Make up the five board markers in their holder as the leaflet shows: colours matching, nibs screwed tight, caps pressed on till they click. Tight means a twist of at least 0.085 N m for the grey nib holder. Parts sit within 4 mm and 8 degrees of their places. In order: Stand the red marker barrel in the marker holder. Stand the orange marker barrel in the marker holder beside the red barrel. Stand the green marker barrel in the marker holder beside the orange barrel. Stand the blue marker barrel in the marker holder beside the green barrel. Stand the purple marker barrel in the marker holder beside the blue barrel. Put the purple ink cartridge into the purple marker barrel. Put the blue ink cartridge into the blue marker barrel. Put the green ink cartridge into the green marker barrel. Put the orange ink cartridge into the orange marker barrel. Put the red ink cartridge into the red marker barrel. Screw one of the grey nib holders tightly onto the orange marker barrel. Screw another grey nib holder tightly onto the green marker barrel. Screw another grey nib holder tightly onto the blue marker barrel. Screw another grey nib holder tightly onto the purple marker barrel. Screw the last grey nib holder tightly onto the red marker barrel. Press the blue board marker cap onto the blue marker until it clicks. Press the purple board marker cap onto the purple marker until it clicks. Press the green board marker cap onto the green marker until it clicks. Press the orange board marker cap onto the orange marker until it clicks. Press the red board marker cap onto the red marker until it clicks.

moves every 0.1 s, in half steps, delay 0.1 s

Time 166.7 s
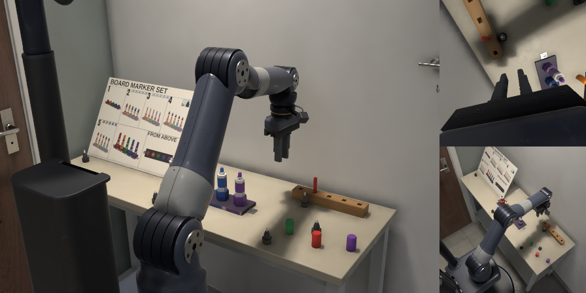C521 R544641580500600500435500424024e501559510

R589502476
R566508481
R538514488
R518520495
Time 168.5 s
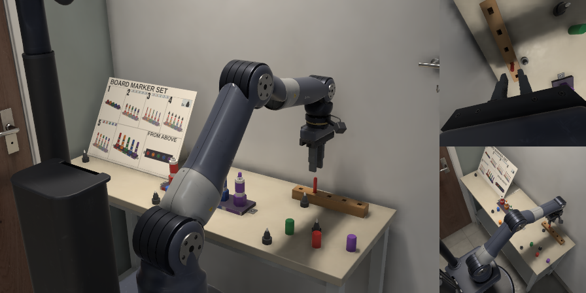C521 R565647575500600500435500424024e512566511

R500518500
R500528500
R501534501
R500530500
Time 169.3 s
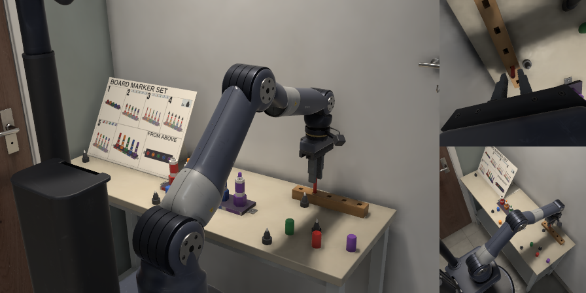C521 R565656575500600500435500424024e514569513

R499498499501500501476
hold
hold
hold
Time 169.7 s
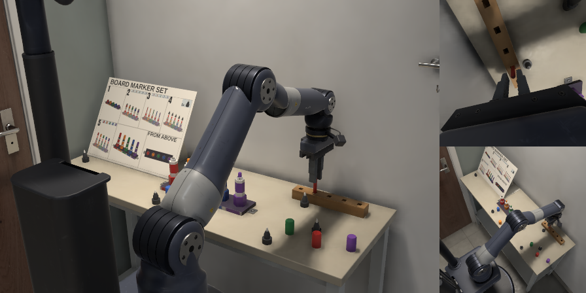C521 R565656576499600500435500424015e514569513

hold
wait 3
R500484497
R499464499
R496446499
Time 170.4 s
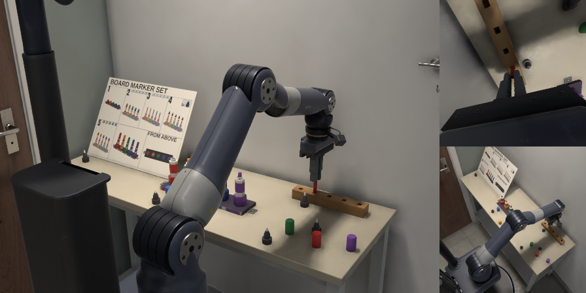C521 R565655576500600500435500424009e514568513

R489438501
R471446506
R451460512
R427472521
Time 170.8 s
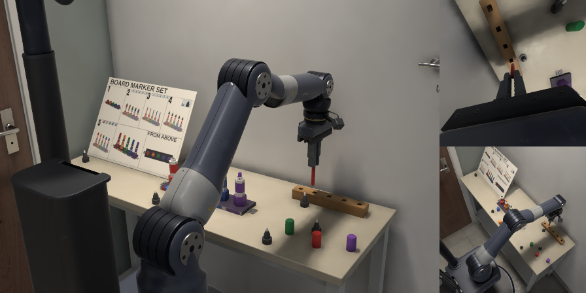C521 R562643576500600500435500424009e510565511

R411478524
R404478526
R402478528
R401478529500500500500
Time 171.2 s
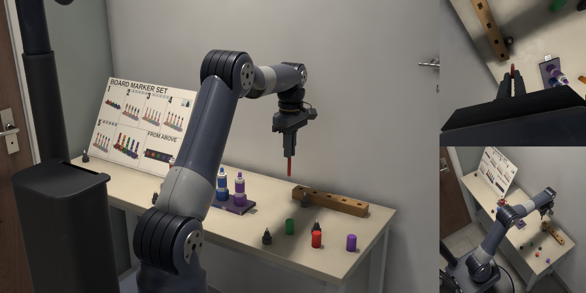C521 R544638582500600500435500424009e501559511

R401478526
R401478526
R399478528
R402478528
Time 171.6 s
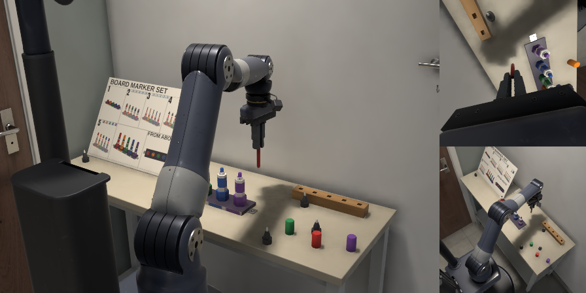C521 R522634588500600500435500424009e491556511

R401478529
R402478528
R402478528
R402478528
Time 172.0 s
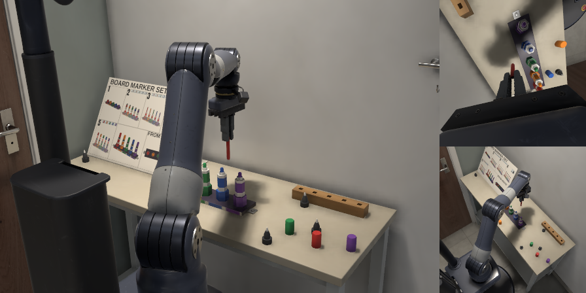C521 R500629595500600500435500424009e482555513

R401478529
R402478528
R405478527
R416482524
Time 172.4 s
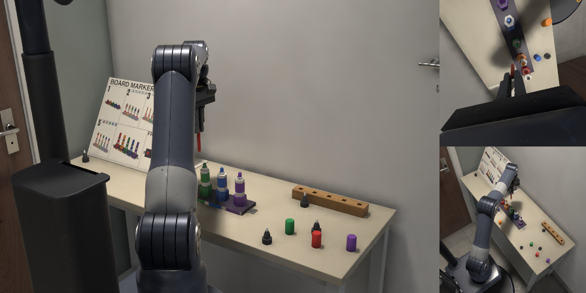C521 R478624602500600500435500424009e474557517

R432490519
R451508512
R469524507
R485532502
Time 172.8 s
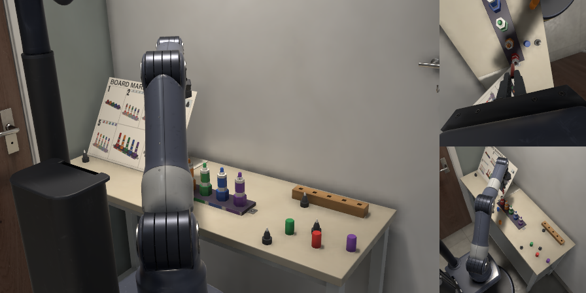C521 R462623606500600500434500424009e467561521

R496532499
R500520497500500500500
hold
hold
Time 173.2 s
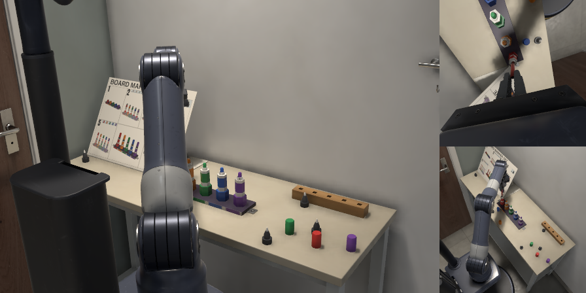C521 R460630607500600500435500424009e466562522

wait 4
R503498497
hold
hold
R501498499
hold
hold
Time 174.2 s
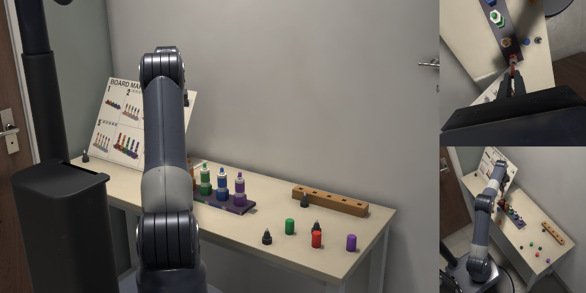C521 R460630607500600500435500424009e467562522

R500506497
R498514496501500501500
R498520496
R500522497
R500534497
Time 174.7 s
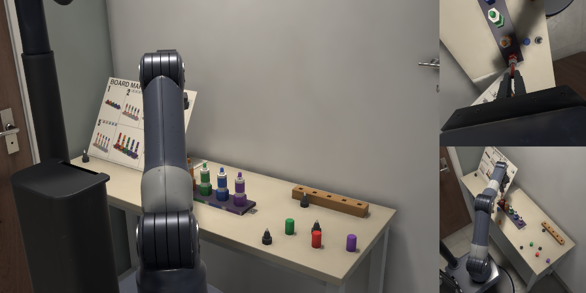C521 R460632607499600501435500424009e467562522

R500544500
R501550499
R501548499
R500536497
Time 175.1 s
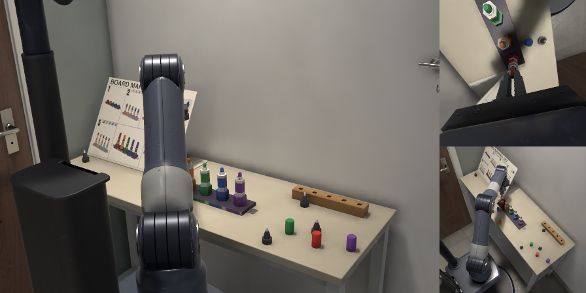C521 R460642607499600501435500424009e466563524

R500522497
R500510497503500500500
hold
R501500499
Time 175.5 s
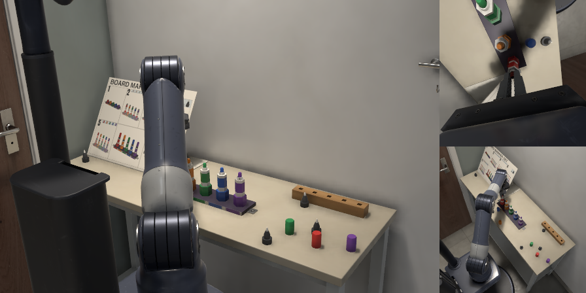C521 R460648607499600501435500424009e466564525

hold
R501500499500500500515
hold
hold
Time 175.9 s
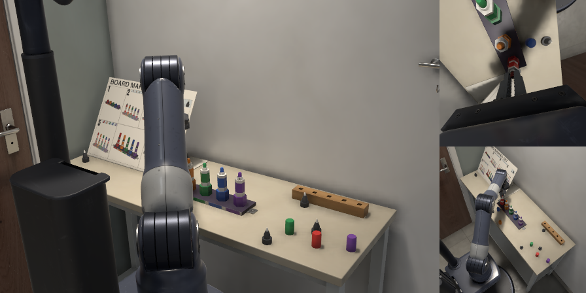C521 R460648607499600501435501424013e466564525

hold
hold
hold
R500482497
R500466497500498500515
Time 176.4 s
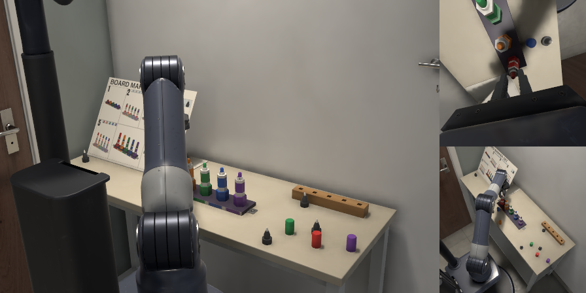C521 R460648607499600501435501424024e466564525

R497460489500492500500
R493466481500482500500
R486484468500468500500
R479502457500452500500
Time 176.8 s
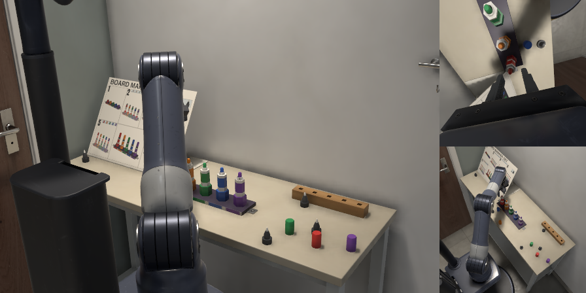C521 R459641605499600501440501420039e466562522

R471518436500430500500
R465526422500414500500
R466526424500416500500
R471526436499430499500
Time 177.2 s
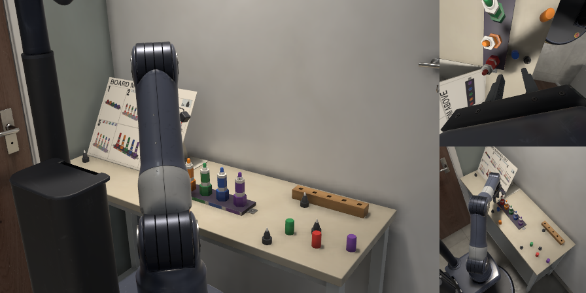C521 R452645591499600501493501400039e464555513

R481534453499448499500
R489540471500468500500
R495542485500484500500
R498536493
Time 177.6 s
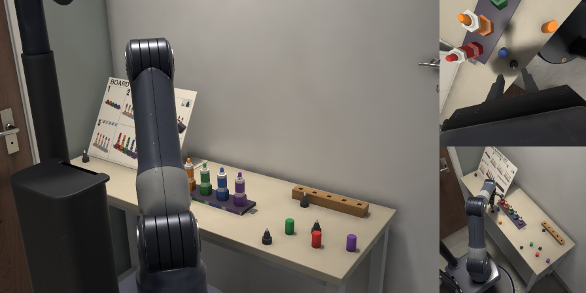C521 R448653582500600500528500404039e462552508

R500520497
hold
R501498499
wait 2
R500516500
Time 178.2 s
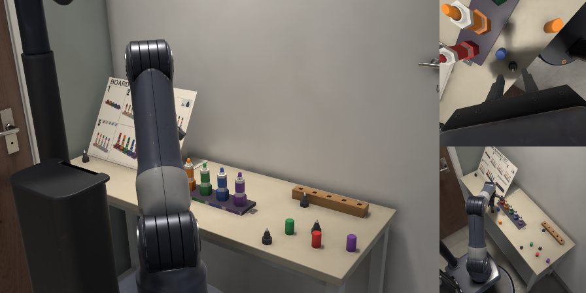C521 R448657582500600500528500404039e461553510

R499534499
R500550497
R500558497
R500552497
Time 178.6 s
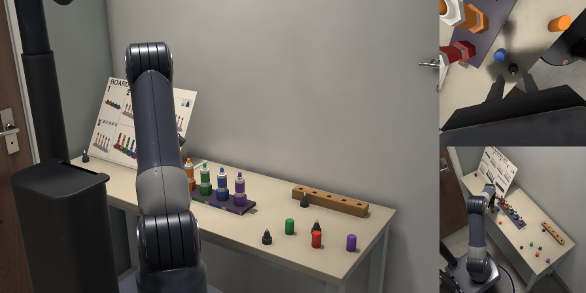C521 R448663582500600500528500404039e461555513

R500536497
R500518497
R501504499
hold
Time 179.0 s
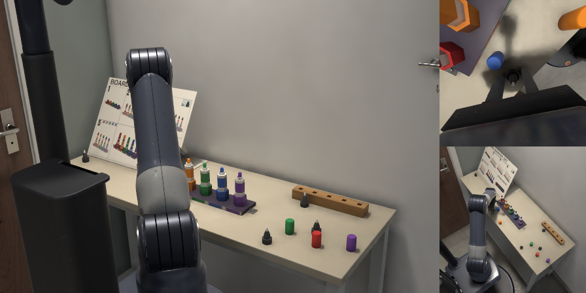C521 R448672581500600500528500404039e460558517

R501498499499500501461
hold
R501498499500500500500
hold
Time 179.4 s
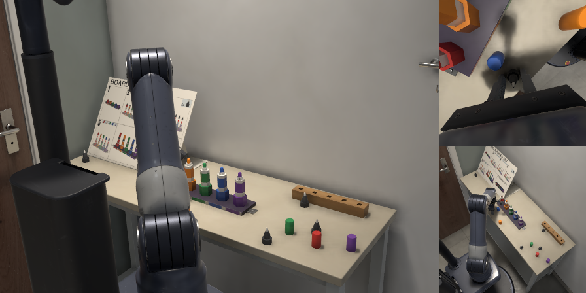C521 R448672582500600499528499404030e460559517

hold
hold
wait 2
R501484499
R501466499500498500500
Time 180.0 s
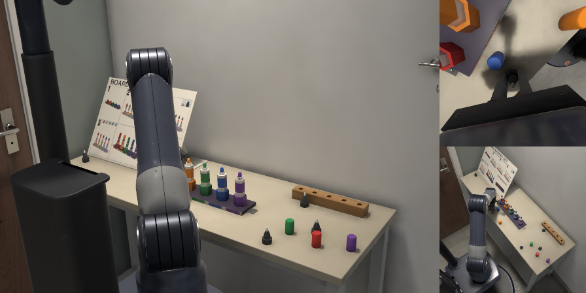C521 R448672581500600499528499404024e460559517

R507444501500492500500
R516432506500484500500
R531430517500466500500
R542436525500450500500
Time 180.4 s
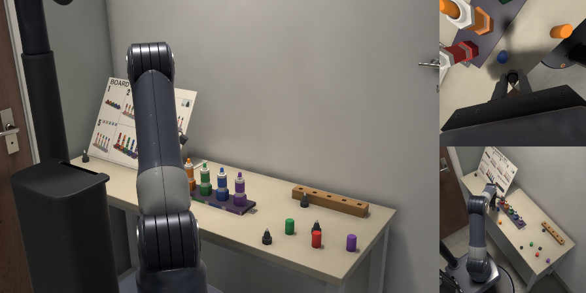C521 R450659583500600500537500407024e462555513

R554434533501436501500
R561430537501428501500
R563430538500426500500
R558434537500430500500
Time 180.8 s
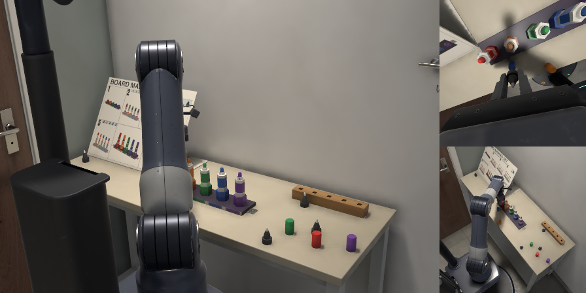C521 R462645591500600500577500436024e467554511

R545452527500444500500
R536470519500458500500
R525494512500472500500
R516514506500482500500
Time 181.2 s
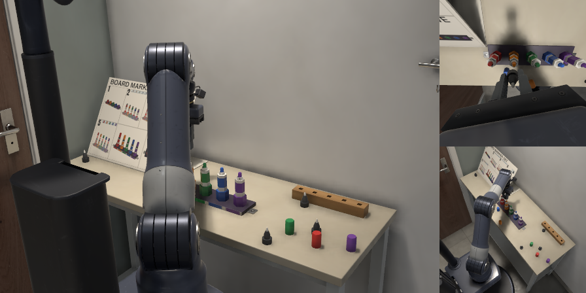C521 R471636597500600499595500470024e471555514

R506526503
R503528500
R501518499
hold
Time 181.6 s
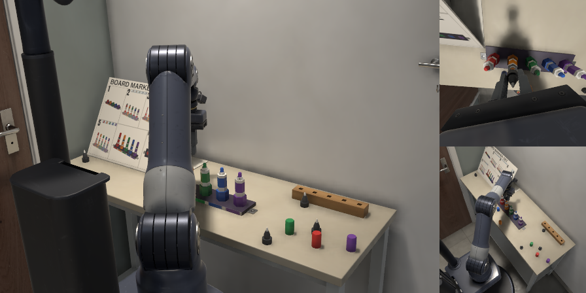C521 R473641598500600499597500475024e472557516

hold
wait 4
R498508496
R497518494
R498522496501498499500
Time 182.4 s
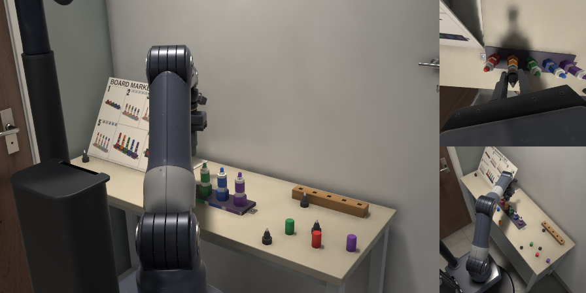C521 R473642598500600499597500475024e472557517

R501522499
R500522497500500500500
R501518499500508500500
R501510499500546500500
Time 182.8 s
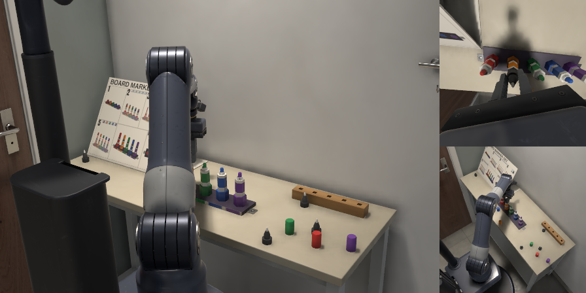C521 R472648597500600499597499476024e471558518

R500506497500588500500
R500506497501608499500
R500506497501612499500
R501506499500612500500
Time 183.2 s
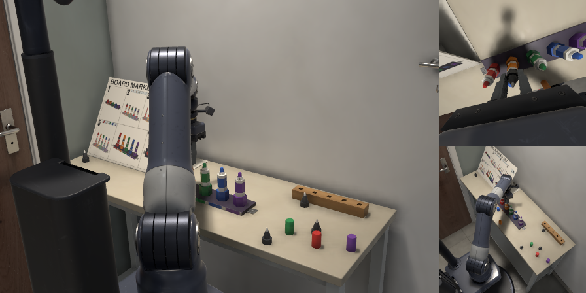C521 R472648597500600500571499429024e471558518

R501506499500612500500
R501506499499612499500
R500506497499612499500
R500506497500612497500
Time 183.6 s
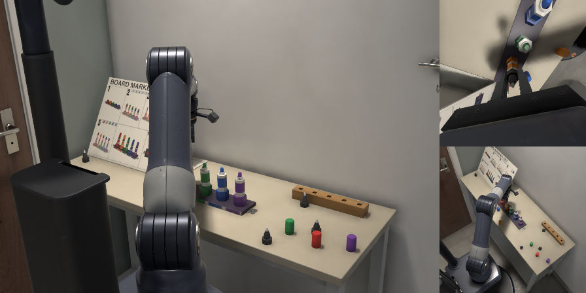C521 R472648597500600500494500400024e471558518

R500506497500612497500
R501506499500612500500
R501506499500612500500
R500506497500610500500
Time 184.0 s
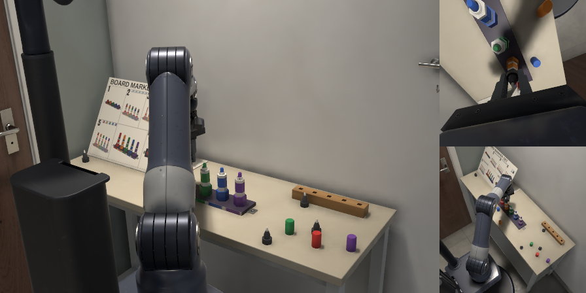C521 R472648597500600500422500438024e471558518

R500506497499614499500
R500506497499612499500
R500506497500612500500
R500506497500612500500
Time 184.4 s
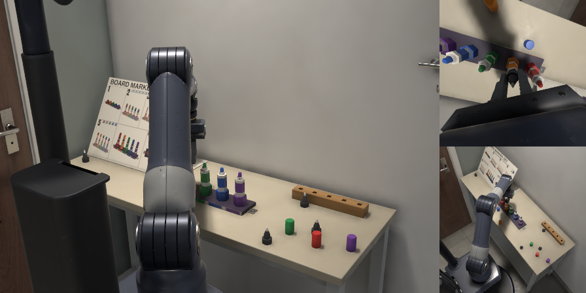C521 R472649597501600500401501516024e471558518

R501506499500614500500
R501506499500610500500
R500506497500612500500
R500506497500612500500
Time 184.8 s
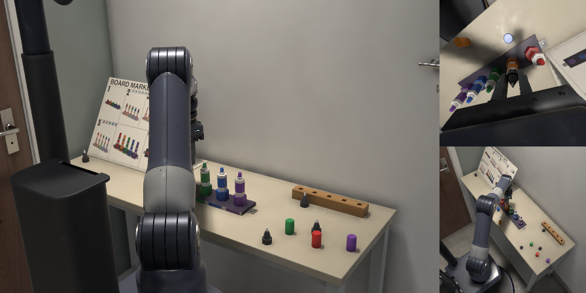C521 R472649597501600500446500584024e471558518

R500506497500614500500
R500504497500612500500
R500504497500614500500
R500504497500612500500
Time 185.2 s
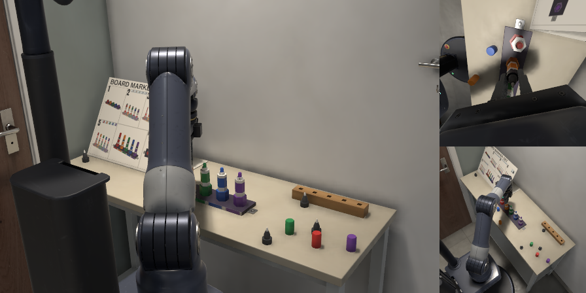C521 R472649597501600500526500596024e471558518

R501504499500612500500
R501504499500610500500
R500504497500606500510
R500504497500566500509
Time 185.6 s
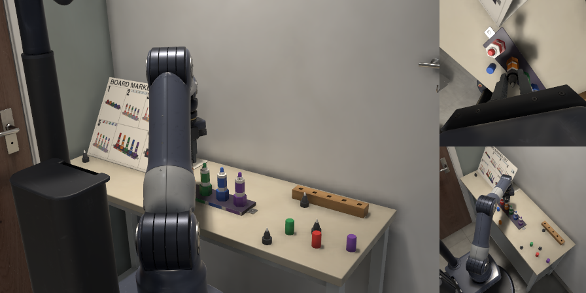C521 R472649597501600500589500545024e471558518

hold
hold
R501498499500492500500
R501498499500454500500
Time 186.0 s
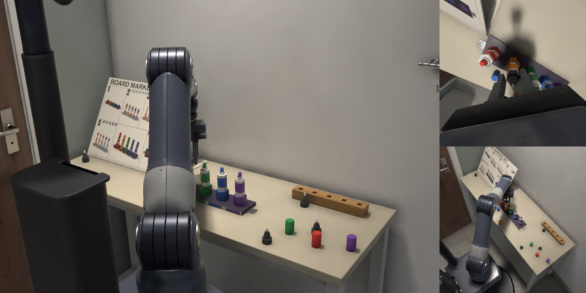C521 R472650597500600500598500518033e471559518

R500498497501412501500
R500498497500392503500
R503496497499390501500
R503498497500390500500
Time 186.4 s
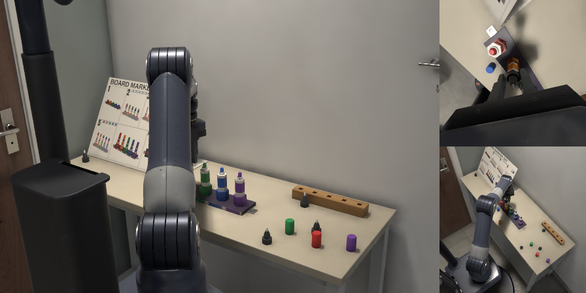C521 R472649597500600500575500567033e471559518

R500498497501388501500
R500498497500390503500
R501496499499390501500
R501498499500390500500
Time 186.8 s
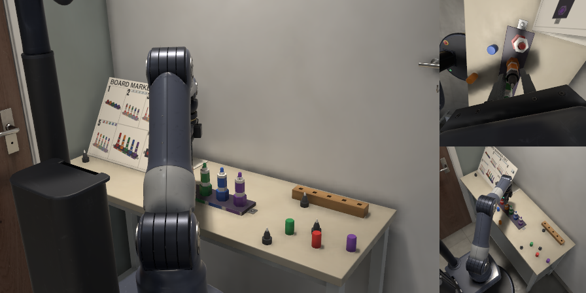C521 R472649597500600499501501600033e471559518

R500498497501390501500
R500496497500390503500
R501496499500390503500
R501498499500390500500
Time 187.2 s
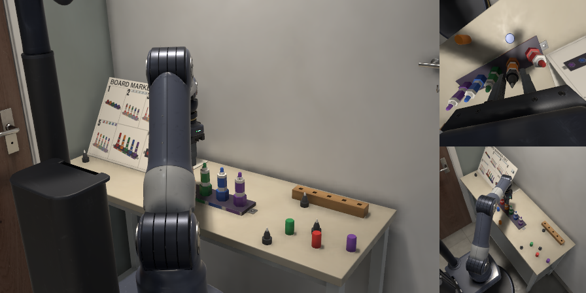C521 R472649597500600499426500567033e471559518

R501498499500390500500
R500498497501388501500
R501498496500390503500
R501496496500388500500
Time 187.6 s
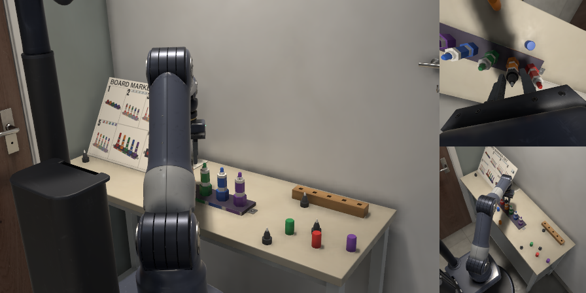C521 R472649597500600500400500491033e471558518

R501498499500398500500
R501498499500436500500
R501498499500476500500
hold
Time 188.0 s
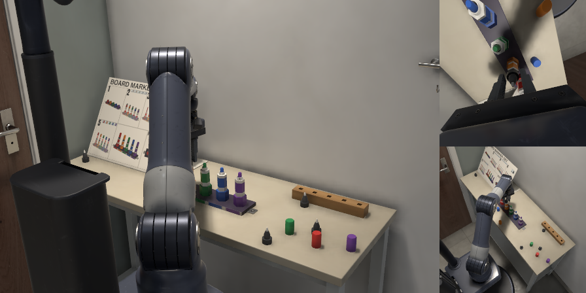C521 R472649597501600499429500429033e471559518

R500498497500500500467
hold
hold
hold
